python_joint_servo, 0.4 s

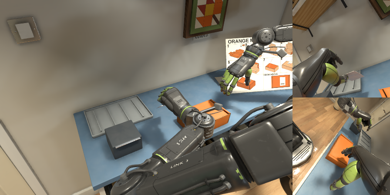R joints 99 50 -105 108 114 -55 -43, 418 -132 157, 0 -9 -100, -2 100 -9, 96, tips 15 -12 123, 21 106 124, 4 107 126, -13 107 122, -28 104 102. L joints 31 52 -66 131 -41 -77 94, 483 190 163, 79 1 -62, -61 -16 -78, 23, tips 15 -19 124, 15 -70 126, 6 -44 74, -10 -40 66, -21 -39 60. Torso joints 382. Base. Camera -57 514 620, 75 -33 -58, -42 -91 -4
right.servo_j([1.727, 0.872, -1.832, 1.879, 1.998, -0.962, -0.752])
right.gripper.move(0.096)
right.move_thumb(0.015, -0.012, 0.123)
right.move_index(0.021, 0.106, 0.124)
right.move_middle(0.004, 0.107, 0.126)
right.move_ring(-0.013, 0.107, 0.122)
right.move_little(-0.028, 0.104, 0.102)
left.servo_j([0.534, 0.908, -1.158, 2.295, -0.709, -1.343, 1.647])
left.gripper.move(0.023)
left.move_thumb(0.015, -0.019, 0.124)
left.move_index(0.015, -0.070, 0.126)
left.move_middle(0.006, -0.044, 0.074)
left.move_ring(-0.010, -0.040, 0.066)
left.move_little(-0.021, -0.039, 0.060)
torso.move(0.382)
base.move(0.000, 0.000, 0.000)

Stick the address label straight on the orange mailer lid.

right.move_index(0.021, 0.106, 0.125)
right.move_middle(0.004, 0.106, 0.125)
left.gripper.move(0.015)
left.move_thumb(0.015, -0.024, 0.124)
left.move_index(0.015, -0.064, 0.126)
left.move_little(-0.022, -0.040, 0.059)
